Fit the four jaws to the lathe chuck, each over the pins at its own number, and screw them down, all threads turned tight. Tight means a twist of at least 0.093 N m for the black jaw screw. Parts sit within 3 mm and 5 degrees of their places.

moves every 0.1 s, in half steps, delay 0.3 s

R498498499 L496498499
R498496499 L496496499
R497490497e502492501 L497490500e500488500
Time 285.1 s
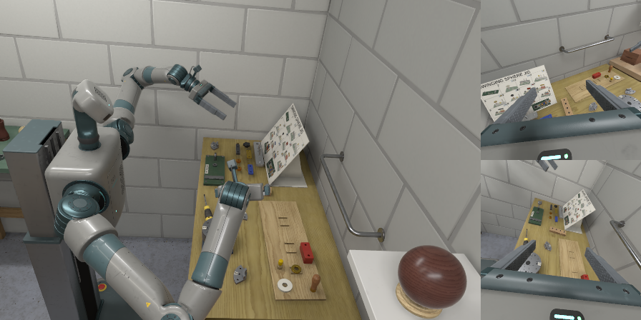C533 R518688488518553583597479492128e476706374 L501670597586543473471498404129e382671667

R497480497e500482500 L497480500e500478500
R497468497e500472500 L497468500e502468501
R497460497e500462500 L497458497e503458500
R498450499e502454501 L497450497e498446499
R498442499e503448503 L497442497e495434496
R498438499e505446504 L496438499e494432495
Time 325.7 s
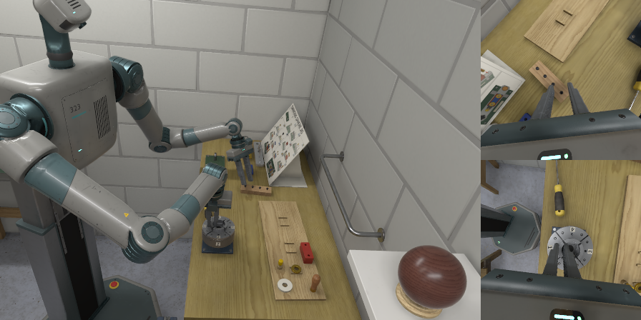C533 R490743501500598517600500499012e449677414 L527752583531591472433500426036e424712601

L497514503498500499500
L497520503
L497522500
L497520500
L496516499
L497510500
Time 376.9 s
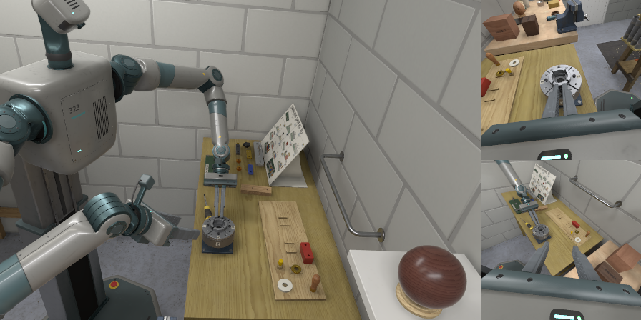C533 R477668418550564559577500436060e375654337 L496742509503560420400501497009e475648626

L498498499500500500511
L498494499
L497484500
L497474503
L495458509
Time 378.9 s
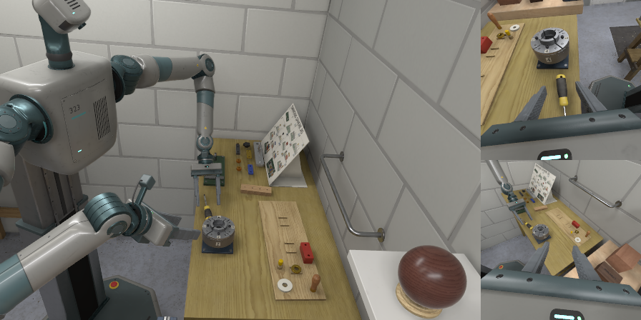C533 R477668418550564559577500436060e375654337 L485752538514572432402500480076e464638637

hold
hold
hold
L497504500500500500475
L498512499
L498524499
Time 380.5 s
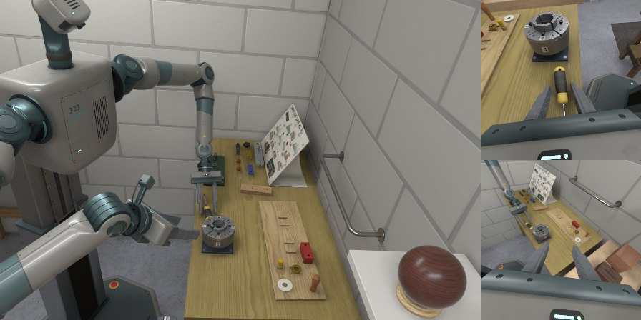C533 R477668418550564559577500436060e375654337 L485762538514573433402500480051e464646635

L497498500500500500460
L499498502500500500490
L498498499500500500490
L497498500500500500490
hold
hold
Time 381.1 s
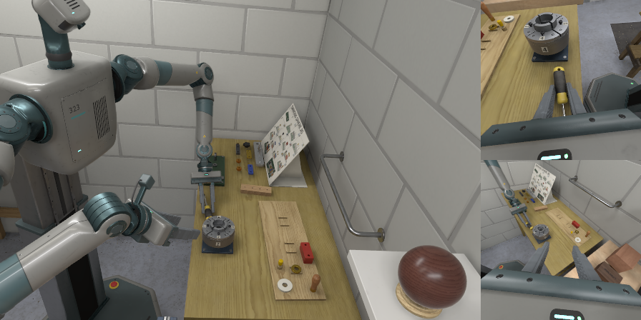C533 R477668418550564559577500436060e375654337 L485762538514573433402500480030e464647635

hold
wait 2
R505504507500498500495 L499488502
R514512517501494498500 L499476502
R531524534501486496500 L499456502
R549538547501478493500 L501440498498504499500
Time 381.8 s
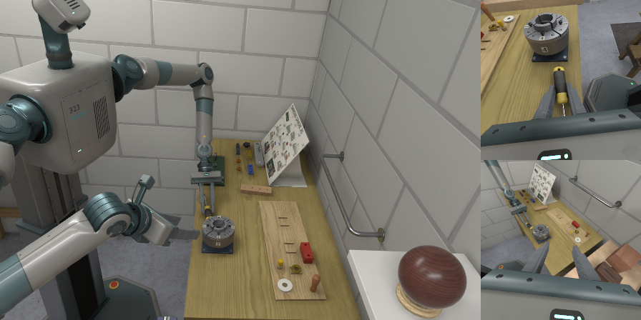C533 R477668418550564559577500436060e375654337 L485762538514573433402500480030e464647635

R568554565503468490500 L511418496493508496500
R582566577504462485500 L523400488487514494500
R588574585507458482500 L540388471482520493500e472468524
R590574589507460480500 L555384447479524490500e495482506
R587572589510462479500 L565394419478524489500e523500485
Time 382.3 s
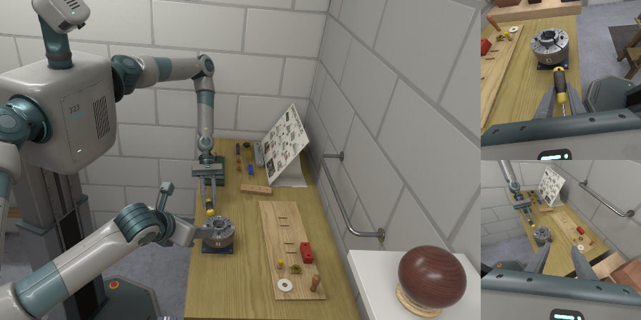C533 R488676428542561567586497449055e386662342 L486750537513571431401501483030e464639637

R582568585510466479500 L568410401479522488500e547514466
R569558576510472482500 L565424385479520488500e562526451
R553548568509478484500 L562436377479518488500e570536439
R533534554506484487500 L557446370481516489500
R519522542503490490500 L553454369481514489500
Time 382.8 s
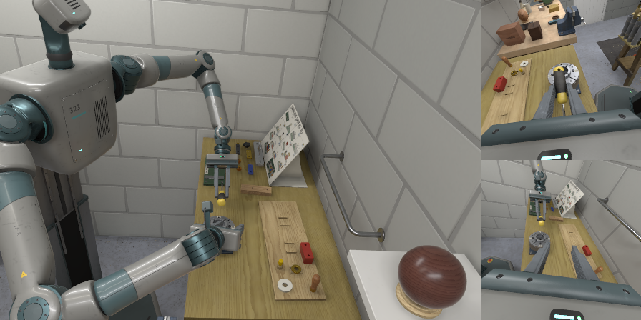C533 R508693448527550582596486477055e410678361 L499728522504559419400507500030e464635638

R509512523502496494500 L550460372482512490500
R502506510 L545464378482510490500
R499502502501500498500 L541466396485508493500
R497498500 L532468415487506494500
L525472440490504494500
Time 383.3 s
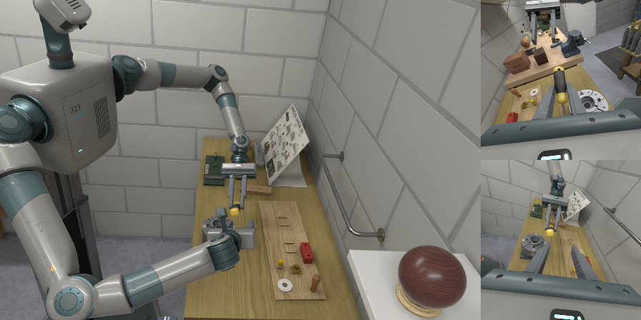C533 R515700458522545587597479486055e419684374 L513717494497546411402516511030e479644623

L518476457493502496500
L509482476
L505488488498502499500
hold
hold
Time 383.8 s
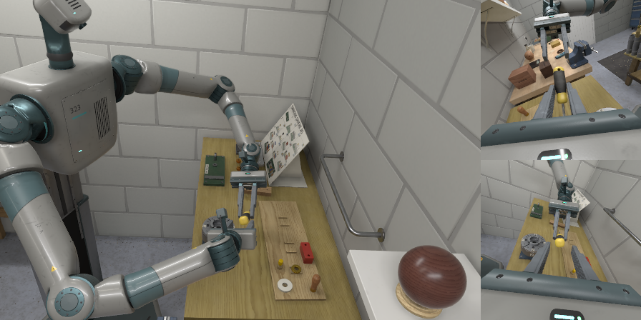C533 R515700458522544587597479486055e420684374 L519711478495539408403521514030e487651611

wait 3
L496496499
hold
R496498499
hold
hold
R497500503
R501504511
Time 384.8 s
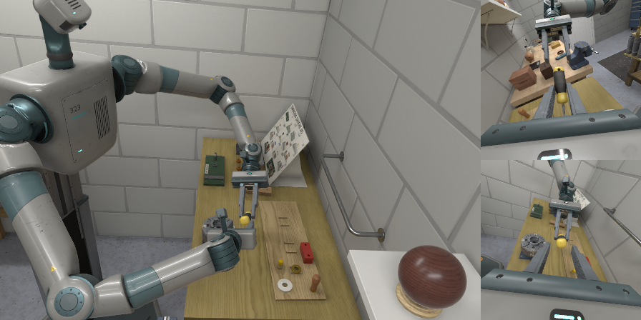C533 R515700458522544587597479486055e419684374 L520710477495538408403521514030e488651609

R502510525
R506516536
R507522545
R508522549
R508524549
R508522546
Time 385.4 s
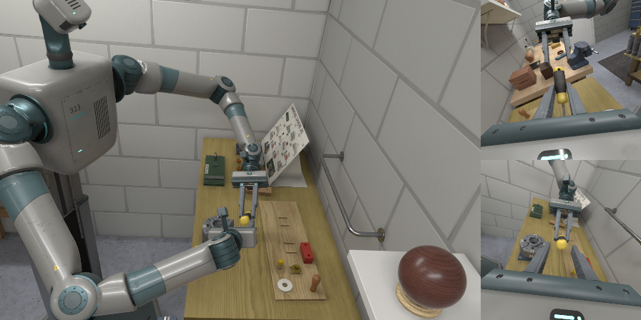C533 R516702462522544587597479486055e421685376 L520710477495538408403521514030e488651610

R506516536
R505510525
hold
hold
hold
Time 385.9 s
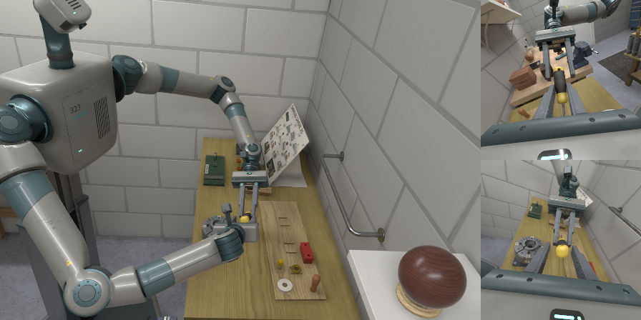C533 R518707473522544587597479486055e424688383 L520710477495538408403521514030e488651609

R496498499500500500460
R497498500500500500460
R497498500500500500460
R494498500500500500490
R494498500500500500490
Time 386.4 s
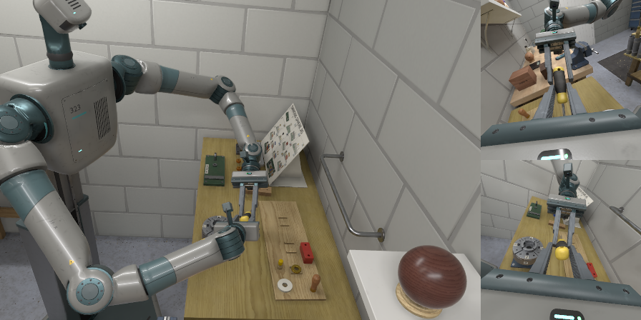C533 R519708474522544587597479486032e425688384 L520710477494538408403521515030e488651609

R494498500500500500490
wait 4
R496498499 L500496497500498500525
R494502498 L500494500
R498508493498498499500 L498490506
R499516486495496496500 L494484516e498484512
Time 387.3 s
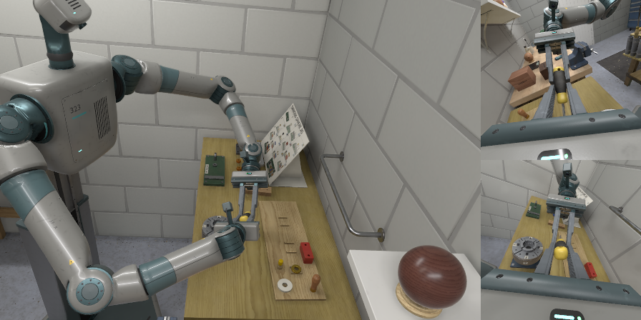C533 R519708474523544587597479486031e425688384 L520710477494538408403521515030e488651609

R493520481485490487500 L494472529
R483514480471482478500 L494464542501500498520
R468490489456470468500 L486462557504500501500
R456466500447462463500 L473470572509500505500
R447446513443454459500 L452492591514500509500
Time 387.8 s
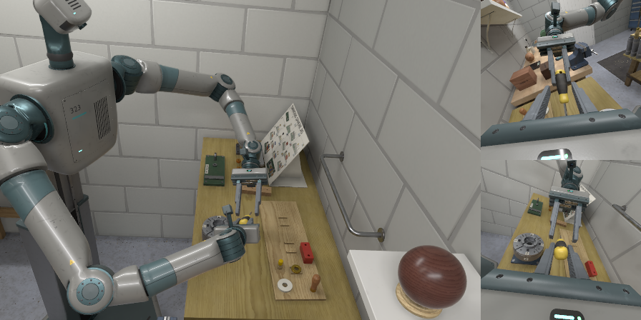C533 R519711473521547586596476489031e425688384 L520708480495538408403521514055e487648612

R445440525441450461500 L437516606518502513500
R448438534443446465500 L430538611521500515500
R453444544443444468500 L434550604524500515500
R455454554445440472500 L444556589524498512500
R460464563447436473500 L455552572524498512500e479476522
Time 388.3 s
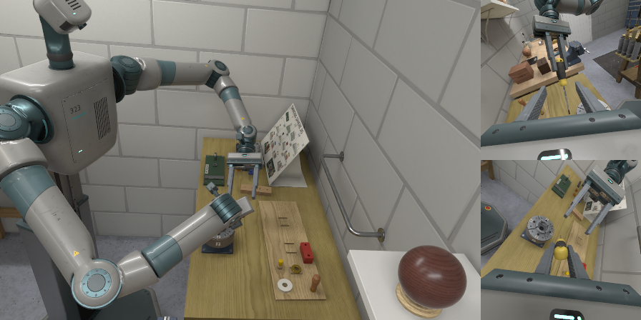C533 R510705474516573566583454531031e433674378 L513704497493545411402516515075e479638625

R465476573449434480500 L468540557519498511500
R469486584450432484500 L475526542515498507500
R474500593454434490500 L484514526509498505500
R478508597457434495500 L490504512
R483514588463442500500
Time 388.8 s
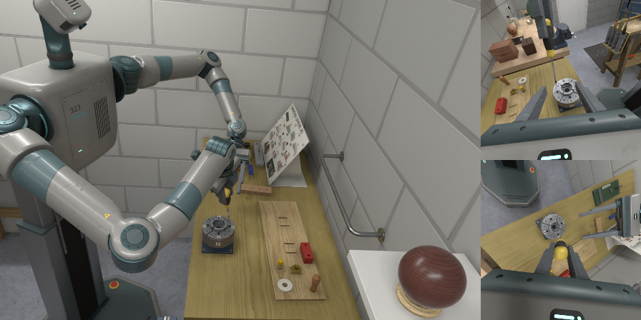C533 R501696486510593535545464582031e452653391 L502716517489559420401503515075e470632634

R488516573471450504500
R491516548479462503500
R493512523486474504500
R494508508493486502500
R496504502
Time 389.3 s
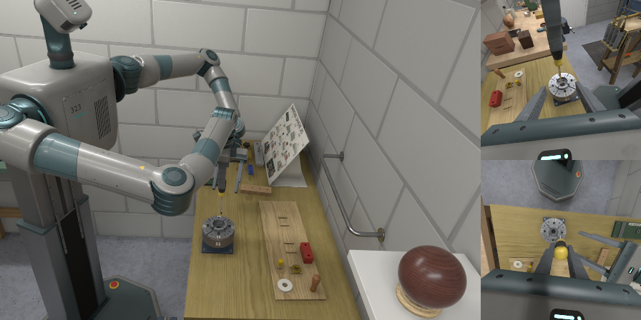C533 R497698507502600506499494600031e466640423 L500718521489561422401500514075e469631635

hold
L497498500
hold
hold
hold
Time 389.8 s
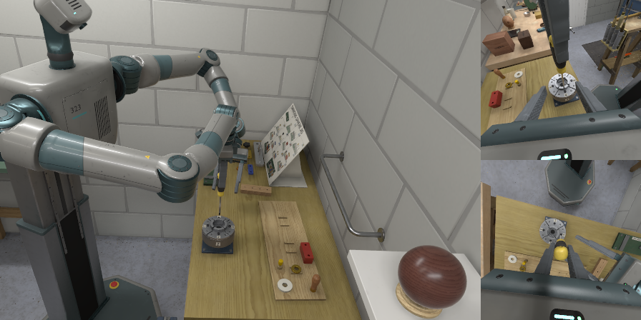C533 R496700510500600500487500599031e467638430 L500718520489562422401500514075e469631635

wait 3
R496502499
R496504499500504500500
R496504499500526500500e498516509
R496500502500552500500
R496498502500570500500
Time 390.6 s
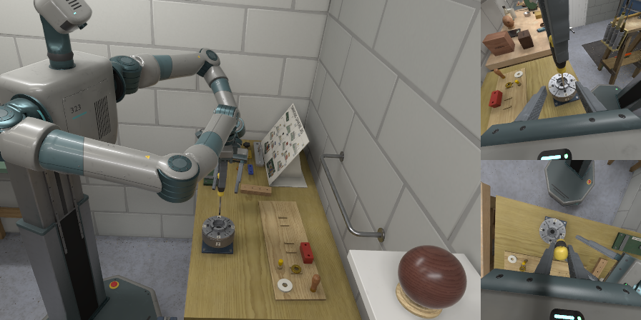C533 R496701510500600500487500599031e467638430 L500718521489561422401500514075e469631635

R497498500500570497500
R496498499500548500500
R496498499500524500500
hold
hold
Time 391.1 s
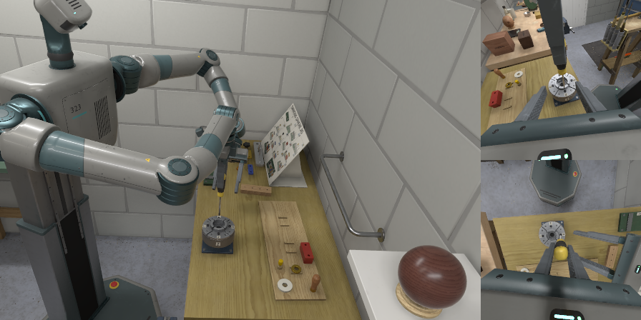C533 R496702511500600500524500597031e467641431 L500718521489561422401500514075e469631635

hold
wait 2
R497498500501454498500
R497500503501410498500
R496500502500378500500e502488501
R494500500500372500500
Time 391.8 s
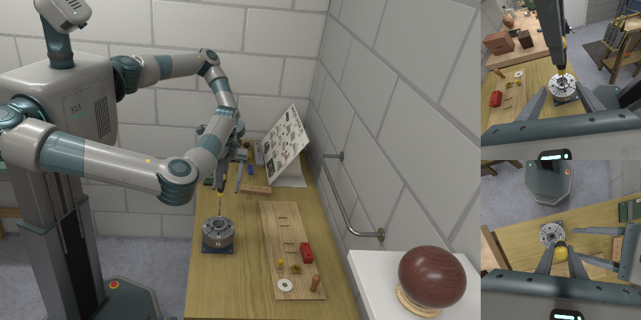C533 R496702511500600500534500594031e467642431 L500718521489561422401500514075e469631635

R494502498500370500500
R494502495500378500500
R493506496500416500500
R495510496
R497514497500488500500
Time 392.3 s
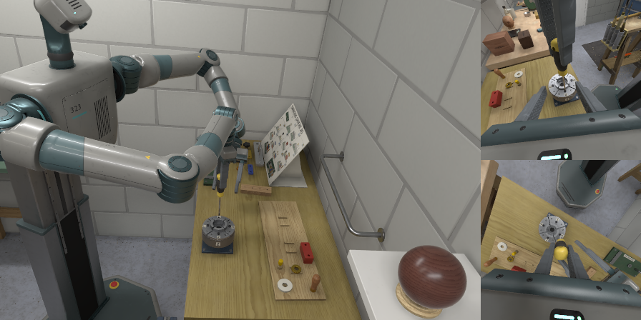C533 R496702511500600500452500588031e467639431 L500718521489561422401500514075e469631635

R498512499
R497510500
hold
hold
hold
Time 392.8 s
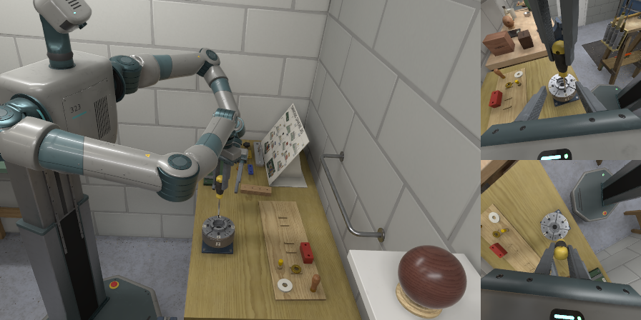C533 R496704511500600500423500564031e467638430 L500718521489561422401500514075e469631635

R498506499501548498500
R500504500501594498500
R500502500501628498500e496526507
R502502501501638498500
R500502500500640497500
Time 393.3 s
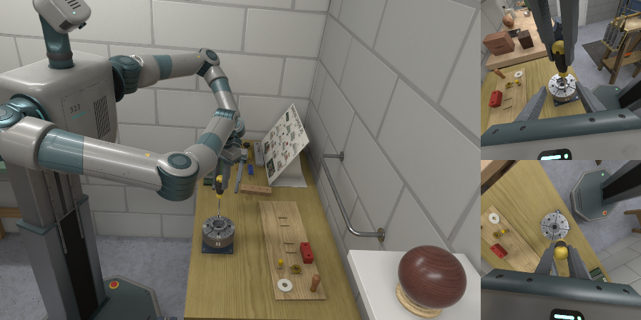C533 R496704511500600500428500569031e467638431 L500718521489561422401500514075e469631635

R501502498501642498500e494532510
R501502498501642498500
R501502498501642498500
R501500498500640497500
R503498497500640497500e491534508
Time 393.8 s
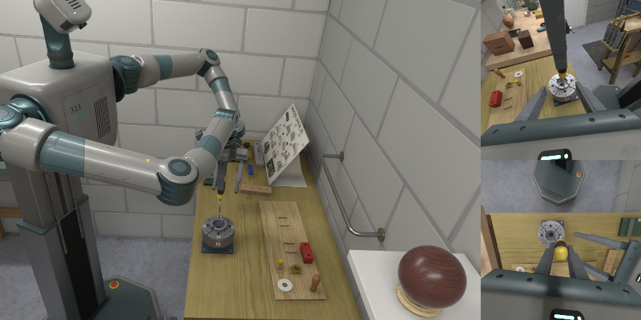C533 R496704511500600500522500597031e466643432 L500718521489561422401500514075e469631635

R501498496500640497500
R500500494500640497500
R498500493500640497500
R496500492500640497500e487540510
R496500492500640497500e486544514
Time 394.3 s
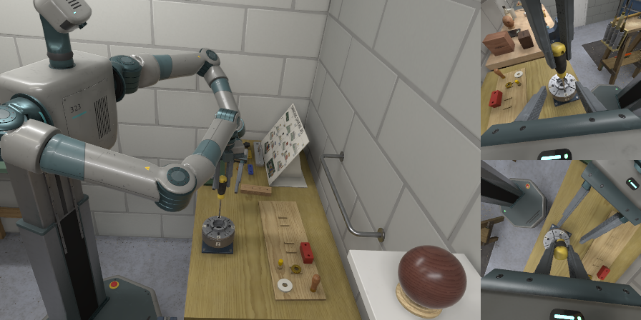C533 R497705511499600499597501524031e465650434 L500718521489561422401500514075e469631635

R495500493498640499500e485544518
R495500493498640499500e485542521
R494500495497640500500e482542527
R493500496497640500500e481542529
R493500496497640500500
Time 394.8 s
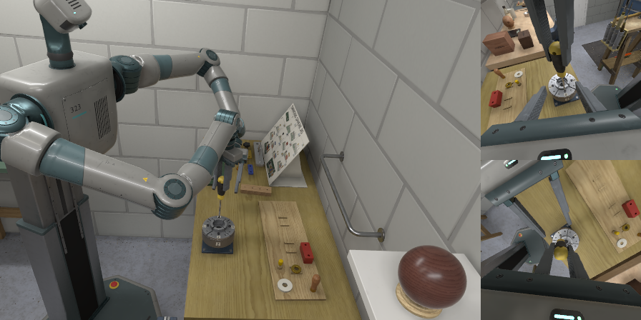C533 R497705510499600501566501425031e462659435 L500718521489561422401500514075e469631635

R490500497497638500500e487526525
R491500498499632502500e493512515
R491500498499596502500e499500507
R494498498499550502500
R494498498
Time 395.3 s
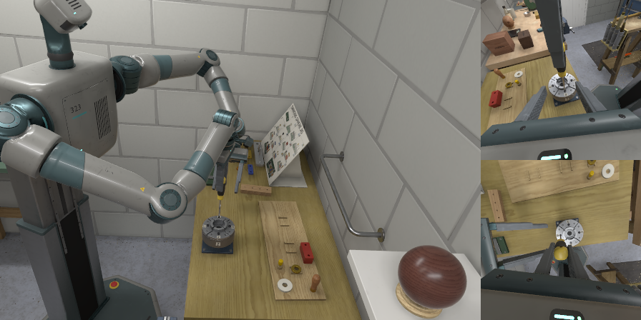C533 R496705510500600501463501407031e457669440 L500718521489561422401500514075e469631635

hold
R494498498497500503500
hold
hold
R497490497497492503500
R498482499497478503500e518462494
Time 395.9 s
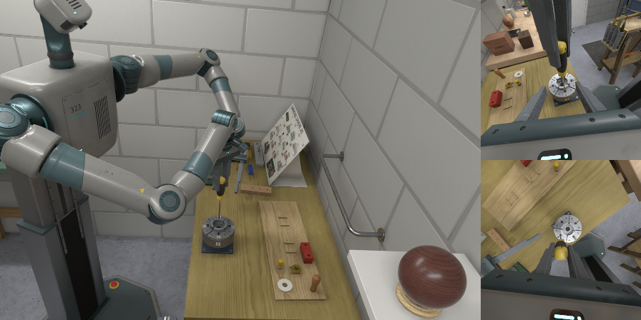C533 R496705510501600501428501431031e457669440 L500718521489561422401500514075e469631635

R500480500499436502500e540410468
R502486501500396500500e552362444
R501494498502372501500e552332444
R500496497502366501500e538350467
R500496497502364501500
